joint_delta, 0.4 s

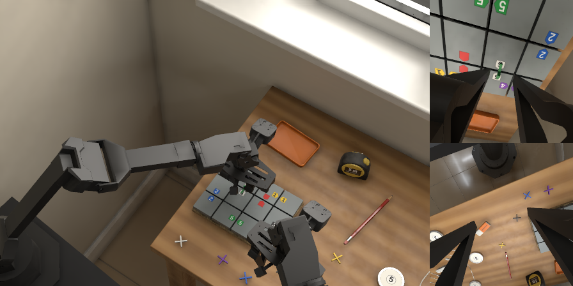R joints 56 42 35 4 104 58, 351 -24 188, -6 2 -100, 2 100 1, 66. L joints 33 38 66 -5 71 39, 522 190 60, 11 2 -99, -9 100 1, 30. Camera -86 -227 1447, 40 33 -85, 63 -78 0

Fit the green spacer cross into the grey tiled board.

L510457493500547507499
